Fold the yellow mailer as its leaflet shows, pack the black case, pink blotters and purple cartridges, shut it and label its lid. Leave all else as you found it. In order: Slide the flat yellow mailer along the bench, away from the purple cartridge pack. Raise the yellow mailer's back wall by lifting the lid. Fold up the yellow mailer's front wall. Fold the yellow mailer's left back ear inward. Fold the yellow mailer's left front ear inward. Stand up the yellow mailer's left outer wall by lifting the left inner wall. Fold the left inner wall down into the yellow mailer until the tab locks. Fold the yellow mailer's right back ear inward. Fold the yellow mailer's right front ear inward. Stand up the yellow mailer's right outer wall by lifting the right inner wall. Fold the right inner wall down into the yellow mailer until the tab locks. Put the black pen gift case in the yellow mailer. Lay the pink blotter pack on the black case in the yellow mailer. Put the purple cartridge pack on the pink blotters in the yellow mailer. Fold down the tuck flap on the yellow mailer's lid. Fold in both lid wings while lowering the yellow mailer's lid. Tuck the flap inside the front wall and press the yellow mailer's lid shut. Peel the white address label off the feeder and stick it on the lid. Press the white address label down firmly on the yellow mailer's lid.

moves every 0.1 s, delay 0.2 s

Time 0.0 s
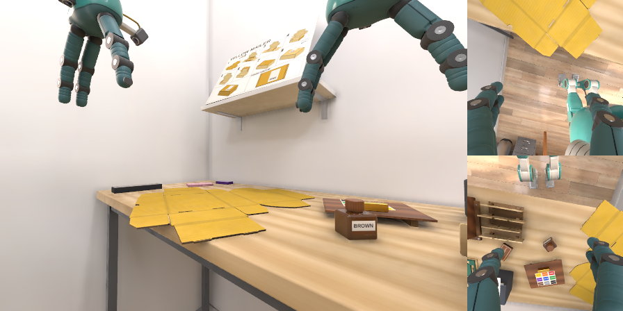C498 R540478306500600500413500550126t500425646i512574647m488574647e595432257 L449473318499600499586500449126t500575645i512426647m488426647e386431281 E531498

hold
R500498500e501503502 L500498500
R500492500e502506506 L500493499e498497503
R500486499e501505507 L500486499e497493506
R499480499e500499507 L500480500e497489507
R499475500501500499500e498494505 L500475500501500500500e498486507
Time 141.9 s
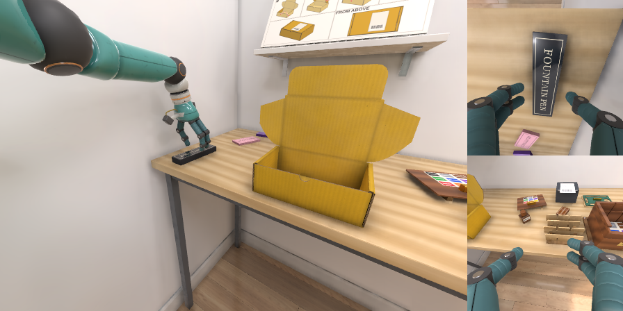C522 R613525253534557575591500459069t500456645i512543647m488542646e580538152 L466555405517597515419505559062t500540646i512461646m488461647e439488324 E534522

L499510500
L501506500t500502500
L500504500
hold
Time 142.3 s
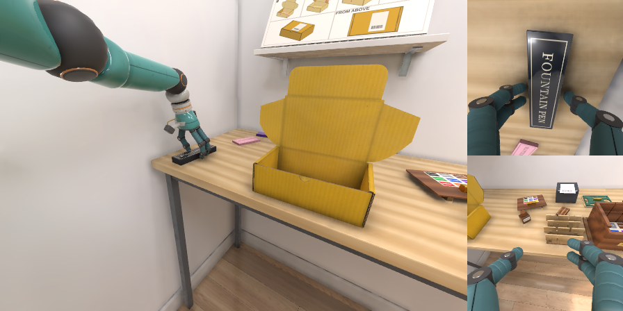C522 R613525253534557575591500459069t500456645i512543647m488542646e580538152 L466560405517597516419505559058t500538645i512462646m488462647e443489324 E534522

Lt500502501
hold
Lt500497501i500504501m500504500
L500504500500500500500t500489501i500512501m500512500
Lt500489500m500512500
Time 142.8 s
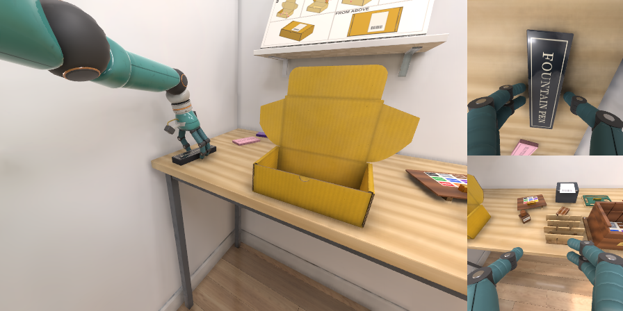C522 R613525253534557575591500459069t500456645i512543647m488542646e580538152 L466560406517597516419504559058t500538645i512462646m488462647e443489324 E534522

Lt500496500i500504500m500502500
Lt500494498i500507499m500504499
Lt500489497i500511498m500509498
Lt500485495i500514497m500513497
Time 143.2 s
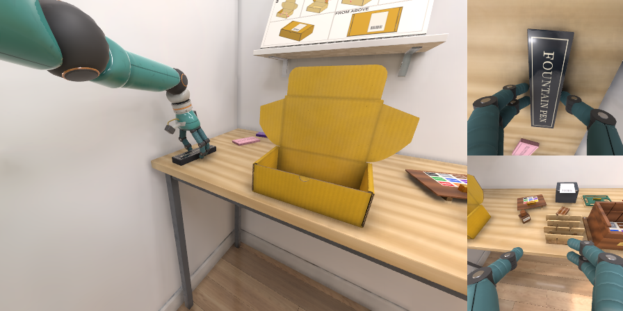C522 R613525253534557575591500459069t500456645i512543647m488542646e580538152 L466560405517597516419505559045t500530646i512466647m488469647e443489324 E534522

Lt500487496
Lt500486496i500511498m500514496
hold
Lm500514497
L498502500
L498491500
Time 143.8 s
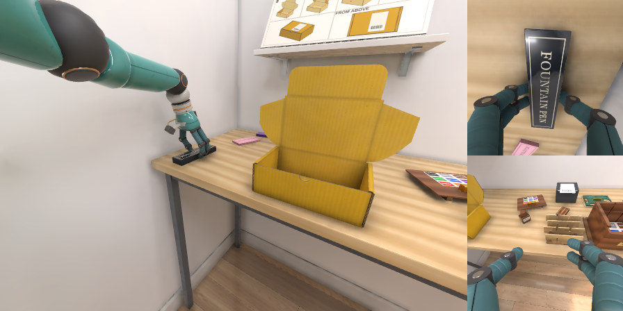C522 R613525253534557575591500459069t500456645i512543647m488542646e580538152 L467560405517597516419505559040t500527645i512470646m488471646e443489324 E534522

L498480501
L499473501
L500475499
L501481498501499500500
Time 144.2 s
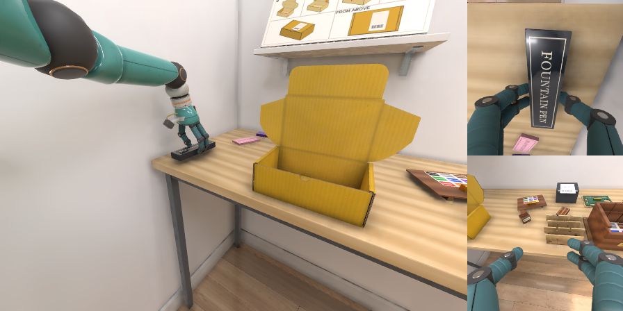C522 R613525253534557575591500459069t500456645i512543647m488542646e580538152 L466553406517597516419504559039t500528645i512471646m488471646e438487325 E534522

L502485498501498499500
L503488496502496498500e478496499
L506487494504494497500
L507489491505492497500
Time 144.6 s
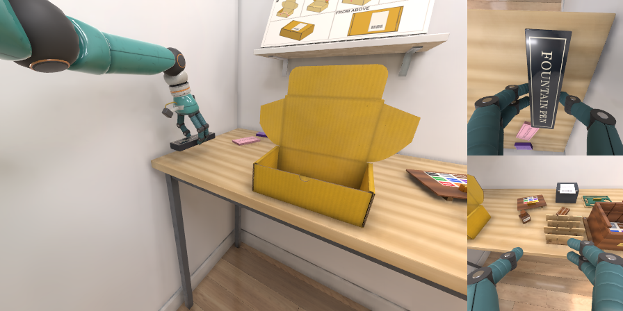C522 R613525253534557575591500459069t500456645i512543647m488542646e580538152 L467546405517597518417504556039t500528645i512471646m488471646e430485324 E534522

L509488491506490496500
L511490489507488495500
L512490488507487495500
L513491487507486495500
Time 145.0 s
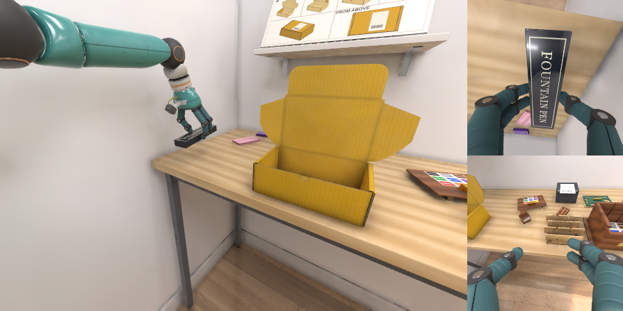C522 R613525253534557575591500459069t500456645i512543647m488542646e580538152 L471541401519594530410504544039t500528645i512471646m488471646e418485322 E534522

L515492486508486494500
L517493485508485494500
L517494484507484494500
L517494484506484494500
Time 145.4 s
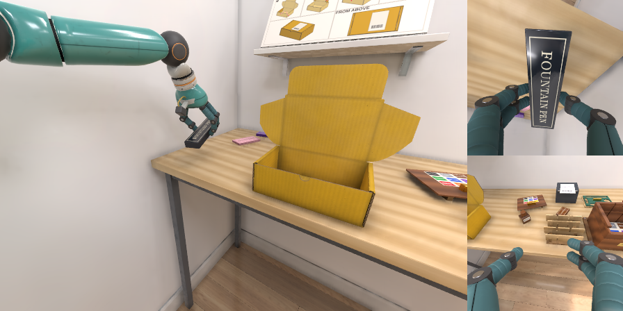C522 R613525253534557575591500459069t500456645i512543647m488542646e580538152 L477537395518588544403507525039t500528645i512471646m488471646e411485319 E534522

L518496484506484495500
L519496484505484495500
L520497484504485496500
L520497485503486496500
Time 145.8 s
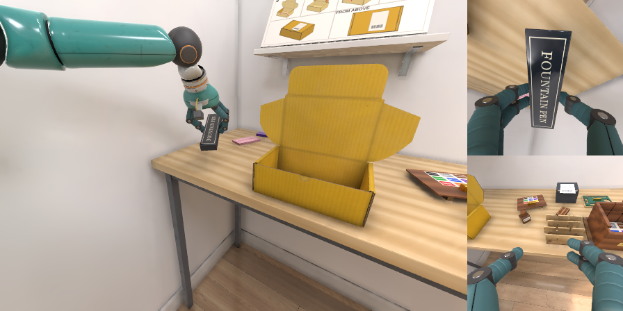C522 R613525253534557575591500459069t500456645i512543647m488542646e580538152 L484535389513582556401513502039t500528645i512471646m488471646e412487319 E534522

L519498485502486497500
L520499485501487497500
L522500485499487497500
L523500484498487498500
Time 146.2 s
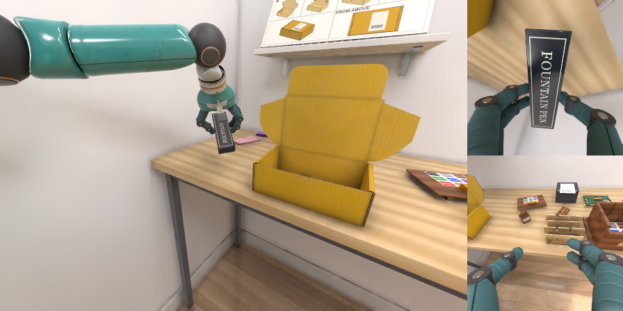C522 R613525253534557575591500459069t500456645i512543647m488542646e580538152 L493534382505580560403519483039t500528645i512471646m488471646e420491321 E534522

L524500483497488498500
L526500483496488498500
L528500483496487498500
L529500482495487498500
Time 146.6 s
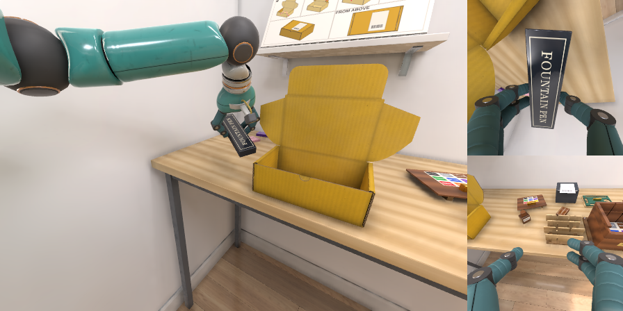C522 R613525253534557575591500459069t500456645i512543647m488542646e580538152 L503534375496582557409521464039t500528645i512471646m488471646e434495322 E534522

L530499481494487497500
L532499480493486497500e541498497
L534499480492486498500
L535500480492487498500
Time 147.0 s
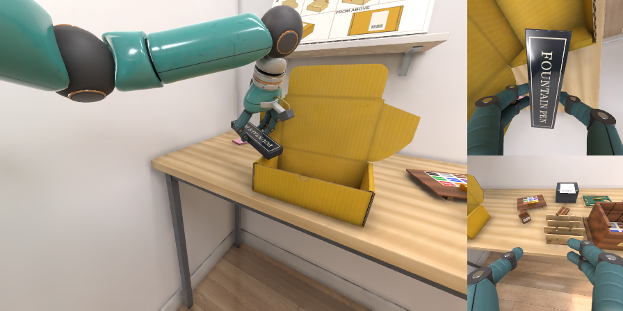C522 R613525253534557575591500459069t500456645i512543647m488542646e580538152 L516534367489587548419520445039t500528645i512471646m488471647e451495322 E534522

L535500479491487497500
L536500479490486497500
L537499479490486497500
L538500478489486497500
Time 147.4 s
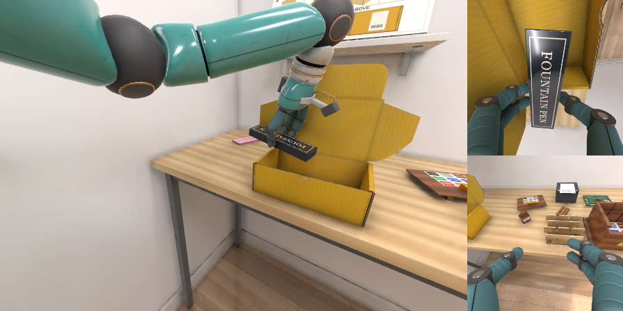C522 R613525253534557575591500459069t500456645i512543647m488542646e580538152 L531534358484593532432513427039t500528645i512471646m488471647e470493317 E534522

L535500479489487497500
L522500487493492498500
L507500496
hold
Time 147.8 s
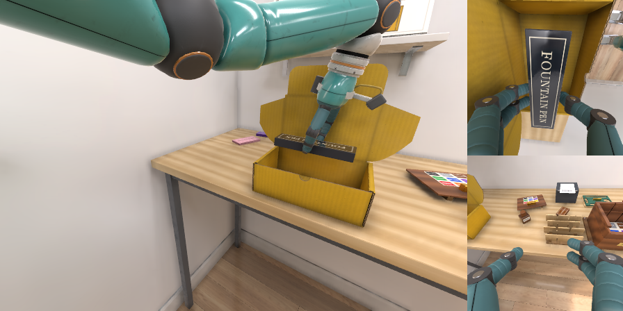C522 R613525253534557575591500459069t500456645i512543647m488542646e580538152 L544534350483597516447504416039t500528645i512471646m488471647e487487310 E534522

hold
hold
hold
L501512497
L501523495500501500500
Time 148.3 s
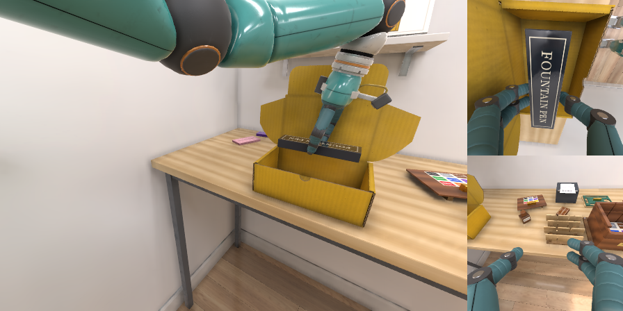C522 R613525253534557575591500459069t500456645i512543647m488542646e580538152 L544534350483597516447504415039t500528645i512471646m488471647e487487310 E534522

L501528496
L501525499
L500525500
L500524500
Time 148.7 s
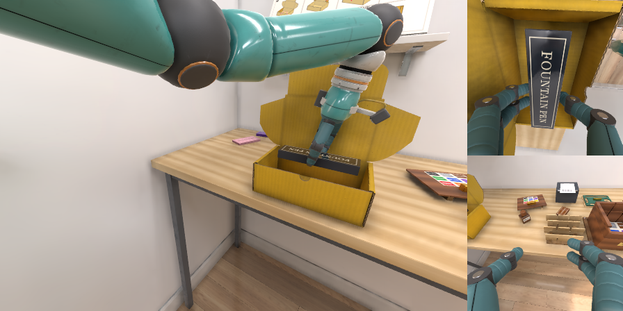C522 R613525253534557575591500459069t500456645i512543647m488542646e580538152 L545543348483597516446504416039t500528645i512471646m488471647e487493308 E534522

L500523500
L500523500
L500521500
L500519500
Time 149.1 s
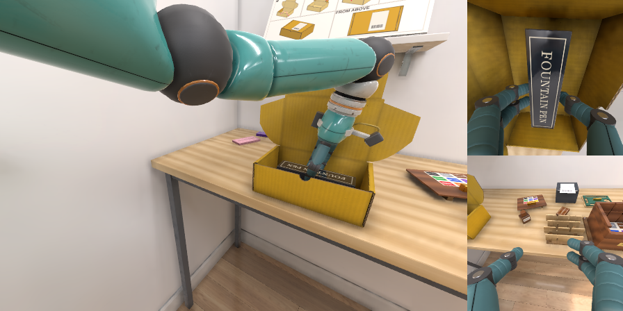C522 R613525253534557575591500459069t500456645i512543647m488542646e580538152 L545554348483597516446504416039t500528645i512471646m488471647e488496306 E534522

L500512500
hold
hold
hold
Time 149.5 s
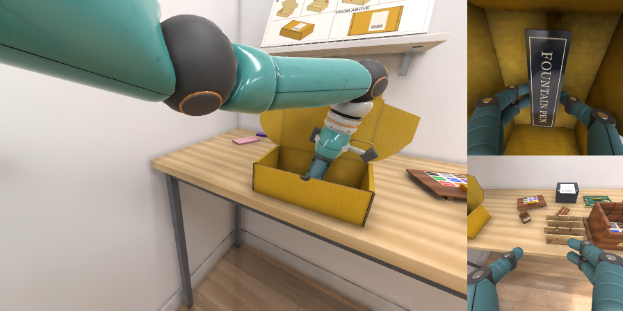C522 R613525253534557575591500459069t500456645i512543647m488542646e580538152 L545559348483597516446504416039t500528645i512471646m488471647e489498305 E534522

L499502500t500483495i500513497m500514496
Lt500486496i500510498m500512497
Lt500495499i500504499m500504499
Lt500501500i500499500m500499500
Lt500502500i500498500m500498500
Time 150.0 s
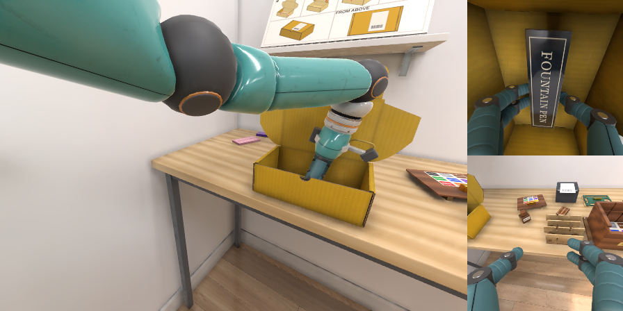C522 R613525253534557575591500459069t500456645i512543647m488542646e580538152 L545559348483597516446504416041t500528645i512470646m488470647e489498305 E534522

Lt500504500i500497500m500497500
Lt500505500i500496500m500496500
Lt500508501i500494501m500496500
Lt500509501i500493501
Lt500509501i500493501
Lt500509501i500494501
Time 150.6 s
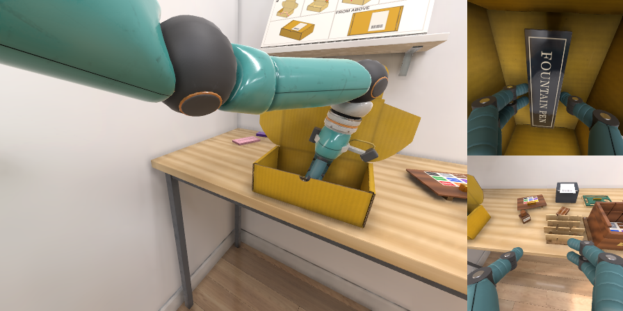C522 R613525253534557575591500459069t500456645i512543647m488542646e580538152 L545559348483597516446504416048t500532644i512467646m488466647e489498305 E534522

L499501500
L499498500t500507501
L499494500t500502501i500501500
L500486500t500495500i500503500m500502500
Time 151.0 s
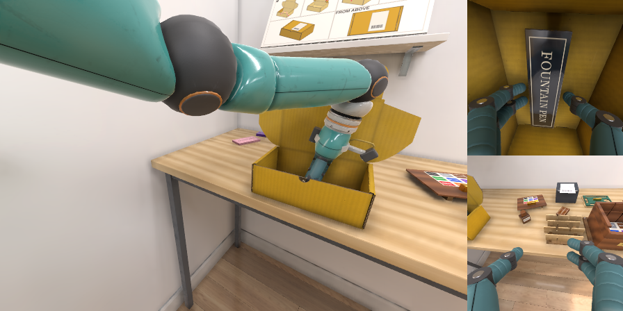C522 R613525253534557575591500459069t500456645i512543647m488542646e580538152 L545559348483597516446504416059t500539645i512461647m488465647e488498305 E534522

L500478500t500488499i500508499m500506499
L500471500t500497500i500503500m500499500
L500466500m500498500e497484508
L500459500
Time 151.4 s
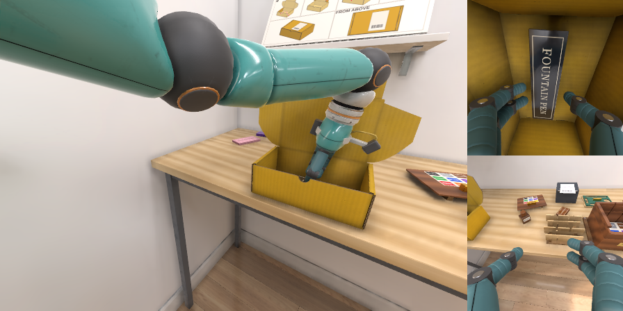C522 R613525253534557575591500459069t500456645i512543647m488542646e580538152 L545552348483597516446504416050t500534645i512465647m488468646e487495307 E534522

L500457499i500499500
L500473499
L500491500
L500500500
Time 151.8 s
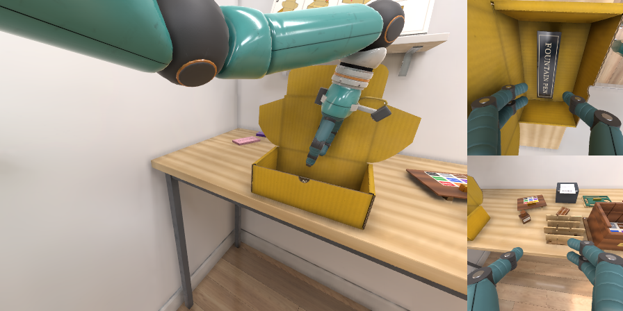C522 R613525253534557575591500459069t500456645i512543647m488542646e580538152 L545535348483597516446505416054t500536646i512465647m488465646e487488310 E534522

hold
hold
L500501500
hold
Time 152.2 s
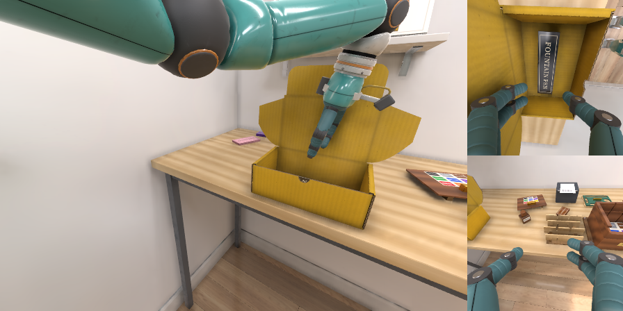C522 R613525253534557575591500459069t500456645i512543647m488542646e580538152 L545535348483597516446504416055t500536646i512464647m488465646e487488310 E534522

hold
L500501500
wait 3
L483501505499511500500t500508500i500492500m500492500
L465501511498522500500t500512500i500489500m500488500
L455501515497527501500i500490500e445511525
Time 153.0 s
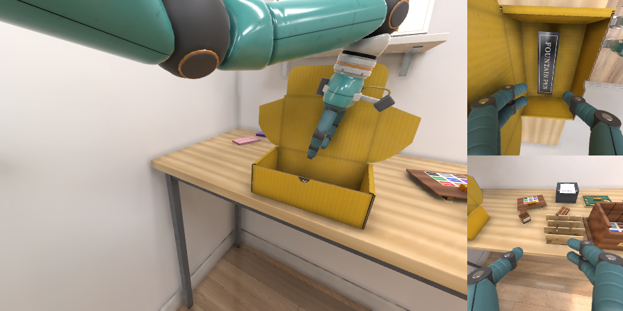C522 R613525253534557575591500459069t500456645i512543647m488542646e580538152 L543535349484597516441504419057t500538646i512463647m488464646e483490312 E534522

L456499515497528501500e444496525
L458500514497529501500e444490521
L457501513497530501500e446494515
L457500513497531501500
